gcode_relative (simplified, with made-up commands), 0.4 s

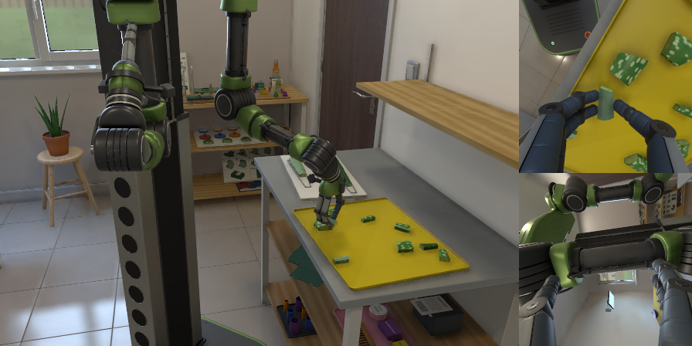R 117 -264 1373, -57 81 14, -12 9 -99, 126, tips 0 -75 146, 12 74 147, -12 74 147. L 379 217 866, 0 0 -100, 28 96 0, 19, tips 0 19 144, 12 -17 146, -12 -17 146. Base. Camera 784 -940 1530, -45 80 -39, 87 49 0

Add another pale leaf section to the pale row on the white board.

T1 G91 G1 X-0.5 Y0.3 Z0.1
T2 G91 G1 X-58.5 Y84.9 Z2.0 A-0.1 B0.2 C34.2 S3.6
